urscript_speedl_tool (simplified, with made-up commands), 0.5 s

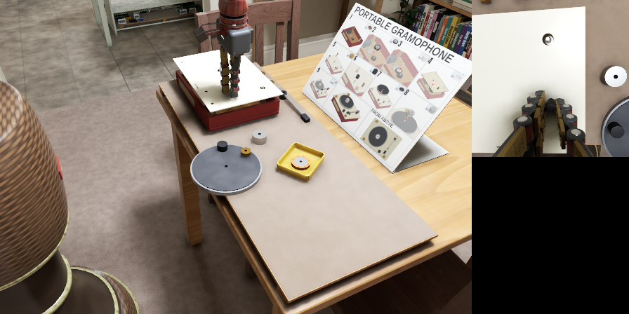R -9 525 888, -2 100 8, 41 8 -91, 13. Base. Camera 658, 0 65 76, 100 0 0

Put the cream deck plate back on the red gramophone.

speedl(in_tool([0.001, 0.002, 0.020, 0.00, 0.00, 0.00]), a=5)
rq_move(255)
set_base([0.000, 0.000, 0.000])
